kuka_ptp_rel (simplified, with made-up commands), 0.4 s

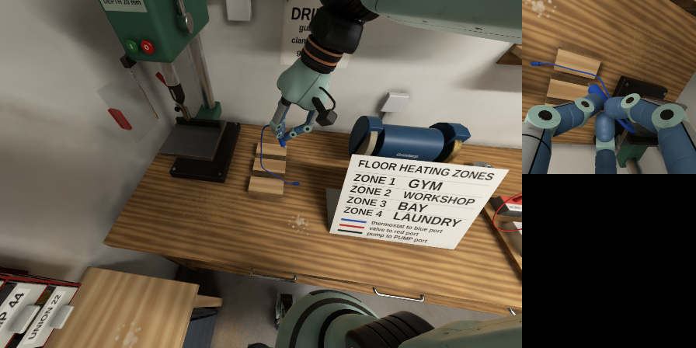R joints -22 -1 97 15 77 -62, 359 214 392, -4 29 -96, 16 95 28, 4, tips 0 -15 148, 7 0 142, -7 0 142. Torso joints 313. Base. Camera 41 219 675, 57 7 -82, 13 -99 0

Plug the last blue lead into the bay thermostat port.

PTP_REL {A1 -2.95, A2 -1.88, A3 -5.11, A4 6.64, A5 6.28, A6 -4.24}
GRIP(4.9)
